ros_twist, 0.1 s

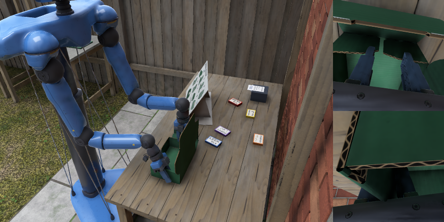R 565 -121 28, 53 -9 -84, -1 99 -12, 24. L 549 124 79, 6 -8 -99, 100 1 6, 45. Base. Camera 955 -924 1057, -36 74 -57, 91 41 -4

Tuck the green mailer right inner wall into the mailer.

right_twist: {linear: {x: -0.002, y: -0.004, z: -0.025}, angular: {x: -0.11, y: -0.06, z: 0.00}}
right_gripper: {position: 0.024}
left_twist: {linear: {x: 0.000, y: 0.000, z: 0.000}, angular: {x: 0.00, y: 0.00, z: 0.00}}
left_gripper: {position: 0.045}
cmd_vel: {linear: {x: 0.000, y: 0.000}, angular: {z: 0.00}}
